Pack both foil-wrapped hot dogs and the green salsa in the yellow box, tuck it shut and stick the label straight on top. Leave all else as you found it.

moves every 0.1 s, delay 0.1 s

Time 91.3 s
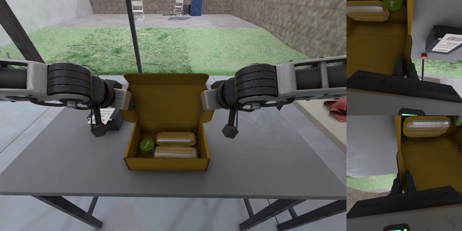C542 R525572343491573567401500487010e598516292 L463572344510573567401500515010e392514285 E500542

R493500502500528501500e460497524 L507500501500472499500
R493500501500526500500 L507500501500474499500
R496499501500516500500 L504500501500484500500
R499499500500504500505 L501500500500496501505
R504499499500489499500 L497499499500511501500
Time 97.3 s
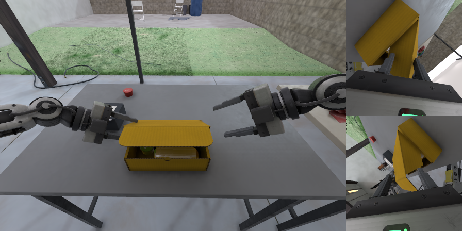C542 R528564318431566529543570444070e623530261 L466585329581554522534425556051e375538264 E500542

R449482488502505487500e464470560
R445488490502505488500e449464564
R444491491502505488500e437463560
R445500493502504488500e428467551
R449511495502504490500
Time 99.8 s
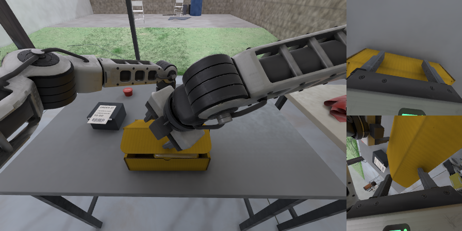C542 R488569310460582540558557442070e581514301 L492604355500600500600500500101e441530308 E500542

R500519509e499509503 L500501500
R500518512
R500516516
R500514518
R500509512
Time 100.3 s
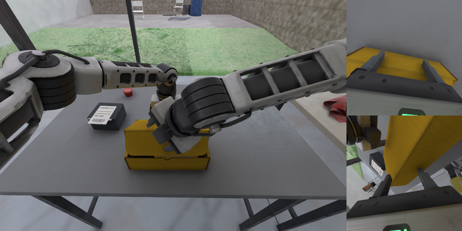C542 R488578316460582540558557442070e581520302 L492605355500600500600500500101e441530308 E500542

R500503506
hold
hold
R502508500501500500487
R503515497501500500479
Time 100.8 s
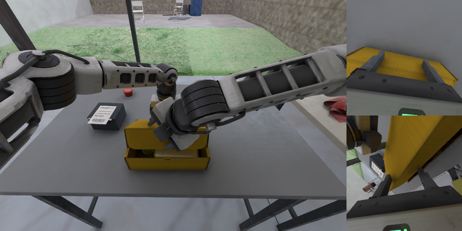C542 R488579317459582540558557442070e581521302 L492605355500600500600500500101e441530308 E500542

R504518494
R505518494500501499504
R506518494500501499500
R506518493501500499521
R507517493
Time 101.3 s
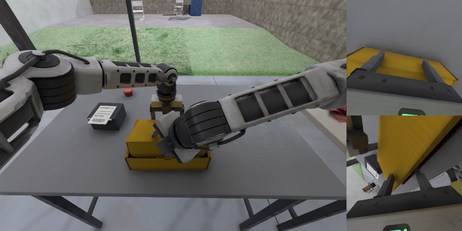C542 R490588313459582540558557442069e582527303 L492605355500600500600500501101e441530308 E500542

R506515491500500500508
R505516491e503507500
R504517493e500508501
R502518495
R501518496
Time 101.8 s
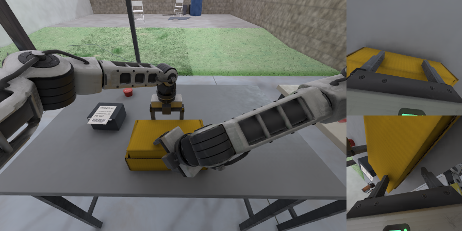C542 R492597310459581541557558442086e583533302 L492605355500600500600500500101e441530308 E500542

R500516498
R500515499
R500512500
R500508500
hold
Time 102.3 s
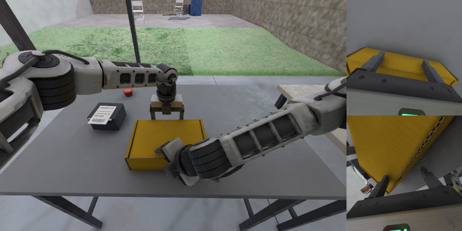C542 R492604309459581542557559443086e582539302 L492605355500600500600500500101e441530308 E500542

L500500500
hold
hold
hold
R502480495498500498488 L498474506
R505456491498500498478 L494451510501499499489
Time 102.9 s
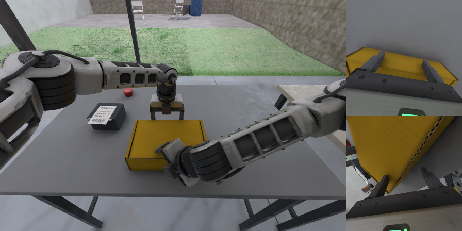C542 R493597307459581541557558442069e583536302 L492597357500600500600500501101e441528308 E500542

R507451494498503500500e506462496 L483456505506491494500
R508461498497506500500 L473475497511484489500e442475488
R509467504496511501497 L465481494513479485490
R516473511493522503500 L459479491515475483500
R522479517490531504496 L453478489517473481490
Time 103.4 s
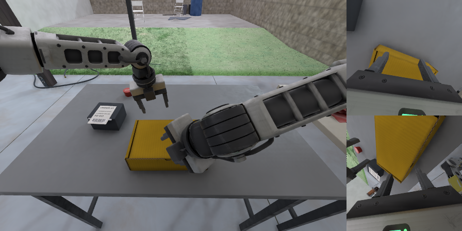C542 R499579309466584543543554428061e588521299 L476583355517596524593476529080e411515299 E500542

R524481521489535504500 L450477488518472480500
R524481521489536504496 L449477487518471480491
R524482521489535504500e506490495 L449476487517471480500
R524482520489535505496e505489494 L447475488517472481490
R524482520489535505500 L445475488518471481500
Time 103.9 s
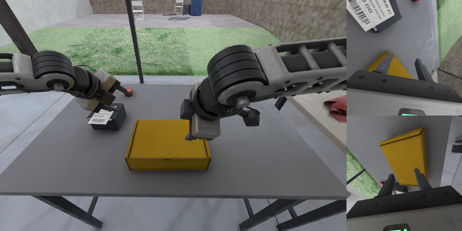C542 R512569320487591540481537409049e592516296 L448570349525571566551432553051e378520268 E500542

R524481519489535504496 L444474488518471480490
R524482519489535504500 L444474488518471480500
R523482519490535504496 L450478489516475483500
R523482519489535504500 L472488494509486491500
R522481518489535504496 L492496499
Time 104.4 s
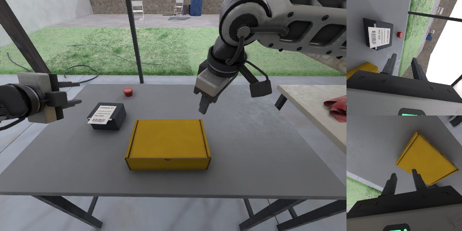C542 R525558330501597523424515437041e593513295 L422558342507542590503409542041e369532241 E500542

R522482518489535504500 L499500502500499500500
R522482518489535504497
R521481518489535504500e495491500 L500501500
R518483516491531504500
R510491509495517502500
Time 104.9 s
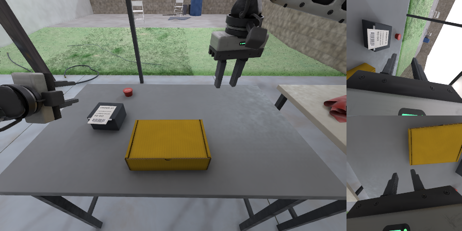C542 R537548340500600501400500496034e591509294 L422558343506542591503409542041e369532241 E500542

hold
R500500500
hold
R500501500 L500501500
R500505500e500505500 L500505500e500504500
R500512500e500512500 L500512500e500512500
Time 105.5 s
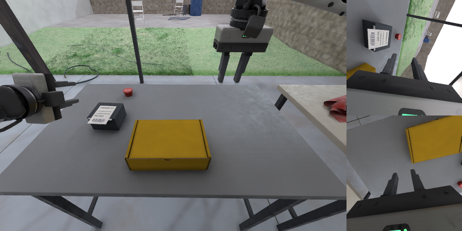C542 R538548340500600500400500500034e591510295 L422558343506542590503409542041e369532241 E500542

R500519500e500518500 L500518500e500518501
R500524500e501521500 L500524500e500520501
R500525500e501522500 L500525500e500520501
R500522500e500521500 L500522500e500520501
R500519500e500520500 L500519500e500520500
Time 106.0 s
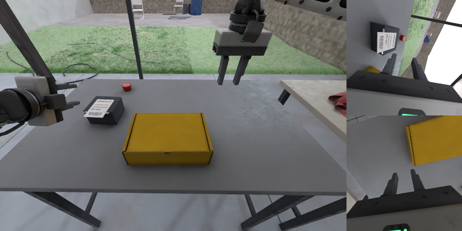C542 R538549340500600500400500500034e591510294 L422560343506542590503409542041e369531241 E500542

R500518500e500519500 L500518500e500520500
R500520500e500520500 L500520500e500520500
R500521500e500520500 L500521500e500520500
R500520500e500520500 L500519500e500520500
R500519500e500520500 L500518500e500520500
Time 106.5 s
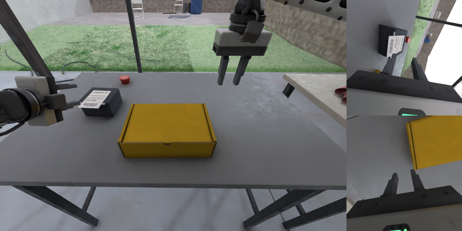C542 R538549340500600500400500500034e591510294 L422560343506542590503409542041e369532241 E500542

R500517500e499519500 L500518500e500520500
R500513500e498517500 L500514500e500519500
R499506500 L500506500e500511500
hold
hold
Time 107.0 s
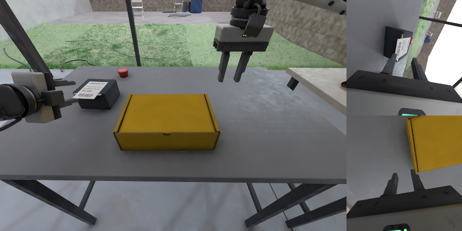C542 R537547340500600500400500500034e591509294 L422557343506542591503409542041e369531241 E500542

hold
hold
L499510506
L499518512
L500518515
L500513516
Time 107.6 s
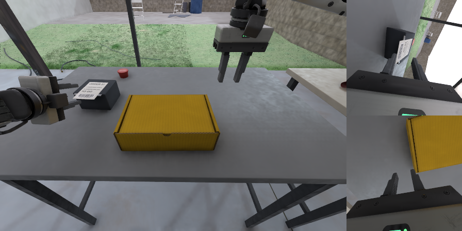C542 R537547340500600500400500500034e591509294 L422562346506542590503409542041e369530245 E500542

L500508514
L501505512500500500460
L501502507
hold
hold
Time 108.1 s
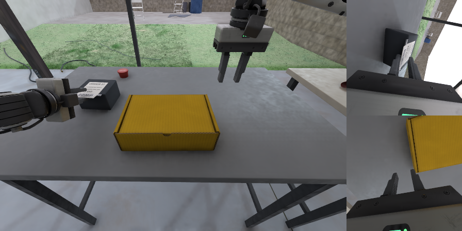C542 R537547340500600500400500500034e591509294 L422566352506542591503409542000e370529251 E500542

hold
hold
L499490497
L499477495
L500466491
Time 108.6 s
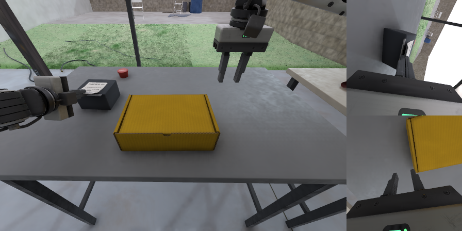C542 R537547340500600500400500500034e591509294 L422561351506542591503409542000e370529249 E500542

L503464487
L518470486
L536479488500499500500
L551489491500498500500
L558497493500498500500
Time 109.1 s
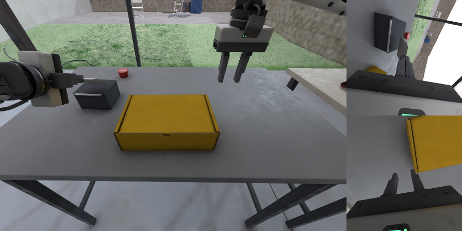C542 R537547340500600500400500500034e591509294 L439547344505542590502409542000e372524257 E500542

L559501492500498500500e533474561
L559502489500498500500e541474560
L558501484e550478556
L557502480500498500500e556480552
L556501477500498500500
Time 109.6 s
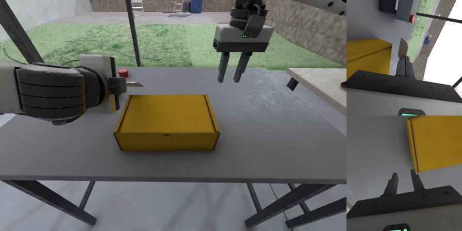C542 R537547340500600500400500500034e591509294 L472548336501542591500409542000e397511288 E500542

L555502474
L555502473500499500500e576474525
L551501475500498500500e577461509
L531500484e549474499
L510501494e515492498
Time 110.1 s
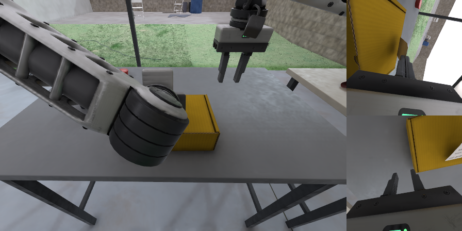C542 R537548340500600500400500500034e590509295 L494548324499542591499409542000e433498299 E500542

hold
R500500500
R497501500 L501501500
R476504500 L501510498e507497500
R454508500 L501518496e513495500
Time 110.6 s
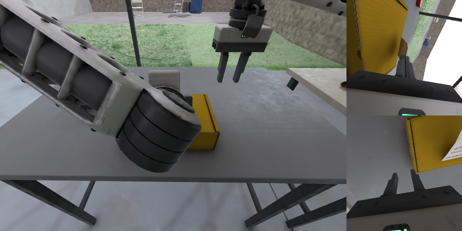C542 R533548340500600500400500500034e588509296 L495550324499542591499409542000e435497299 E500542

R444510500 L500520496e514500501
R445511500 L500520495e515500501
R449513500 L501519495e517498500
R453517500 L501517495e514501501
R460522500 L500516496e510506503
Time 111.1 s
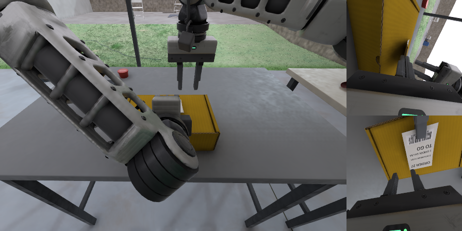C542 R504555340500600500400500500034e565510304 L495561321499542591499409542000e443497299 E500542

R468524500 L499513497
R482522500 L500507498
R494519500
R499514500
R500509500
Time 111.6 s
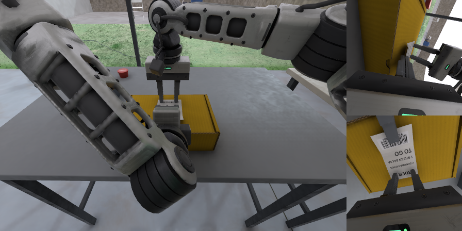C542 R495566340500600500400500500034e558515306 L495564321499542591499409542000e445499300 E500542

R500506500
hold
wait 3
L500497501500500500514
L500495500
L500492492498500500500
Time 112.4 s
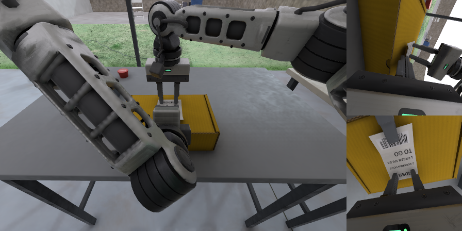C542 R495566340500600501400500500034e559515306 L495563321499542591499409542011e444498300 E500542

L498494481493500500504e496488494
L485493484486500500500e470485491
L471495494479500500509e438490488
L460496505475500500500
R500504500 L455496513476500500513
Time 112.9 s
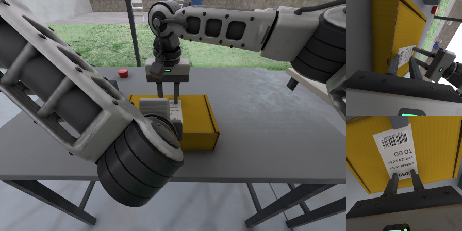C542 R495566341500600501400500500034e559515306 L486560315499563577500423563027e421494294 E500542

R500498496 L453496519479500499500
R500492491 L453496521482500499514
R501491483 L453492521484500500500
R501496478 L454488520486500501513
R501504482 L455484519488500501500e475508476
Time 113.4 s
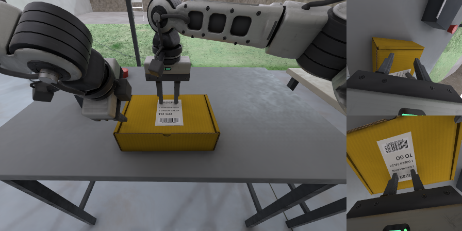C542 R495564335500600500400500500034e562513305 L461557326500587549498451587066e390504278 E500542

R500508490 L454481517490500501514e481505479
R500509496 L454480517490500501500e486505484
R500508499 L458482516490501500500
R500505500 L474490509494501500500
R500504500 L492497503
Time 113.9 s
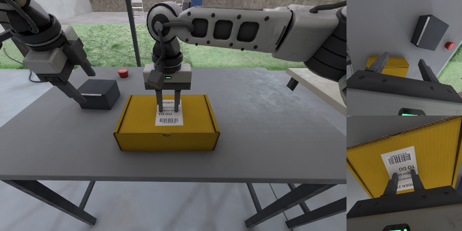C542 R495566331500600500400500500034e563514306 L437547335501595531499469595080e383506270 E500542

R500498496
R501492491
R501491483 L500500500
R500497478
R500504483
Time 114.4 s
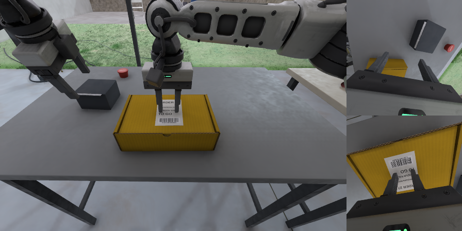C542 R495564325500600500400500500034e565512305 L436547335500595531499469595080e383506270 E500542

R500508490
R500509496
R500508499
hold
R500502500
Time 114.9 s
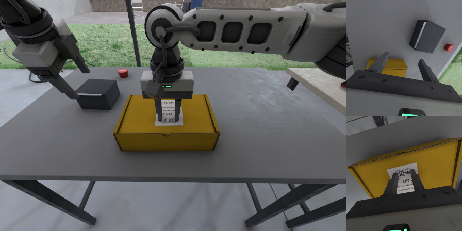C542 R495567322500600501400500500034e566513305 L436547335500595531499469595080e383506271 E500542

R501488500
R505472501500500500510
R520466503
R537470505500500500520
R548477508
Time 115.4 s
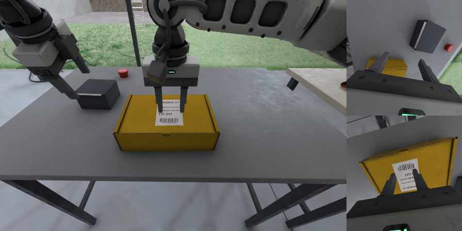C542 R502555322500600501400500500055e573508302 L436547335500595531499469595080e383506270 E500542

R553483508499499500513
R556486508
R556486509500500500512
R555485509
R551486508e529495478
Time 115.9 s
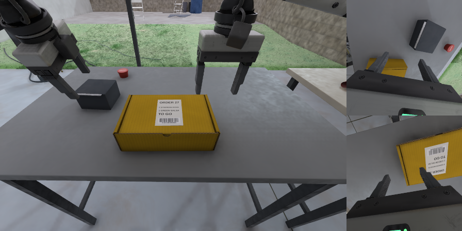C542 R535545327499600500400499499080e595509292 L436547335500595531499469595080e383506270 E500542

R532492505e516493485
hold
R500500500
hold
hold
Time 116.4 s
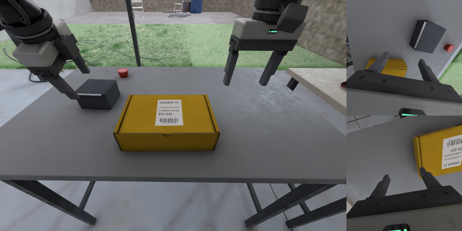C542 R543543328500600500400500499080e599508287 L436547335500595531499469595080e383506270 E500542

hold
R499501500
hold
hold
hold
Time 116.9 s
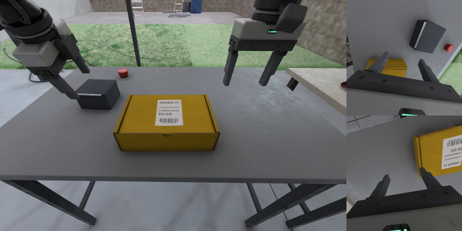C542 R543543328500600500400500499080e599508288 L436547335500595531499469595080e383506270 E500542

hold
hold
hold
hold
hold
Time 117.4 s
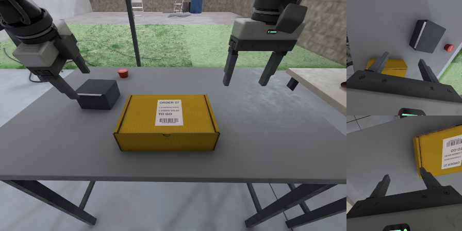C542 R543543328500600500400500499080e599508288 L436547335500595531499469595080e383506270 E500542

done
